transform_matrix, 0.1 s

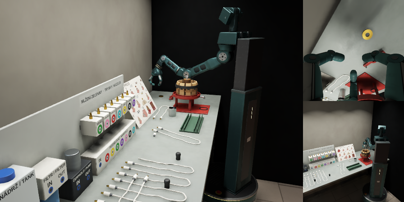R 635 188 122, -10 4 -99, -72 -70 4, 48, tips 0 -33 136, 28 16 136, -28 16 136. Base. Camera -1011 1649 637, 73 -62 -29, -65 -76 -1
matrix: 0.691 -0.717 -0.096 0.635 -0.717 -0.696 0.035 0.188 -0.092 0.045 -0.995 0.122; gripper: 0.048; thumb: 0.000 -0.033 0.136; index: 0.028 0.016 0.136; middle: -0.028 0.016 0.136
base: 0.000 0.000 0.000

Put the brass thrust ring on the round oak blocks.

matrix: 0.567 -0.823 -0.034 0.653 -0.823 -0.567 0.023 0.152 -0.038 0.016 -0.999 0.070; thumb: 0.000 -0.033 0.137; middle: -0.029 0.016 0.137
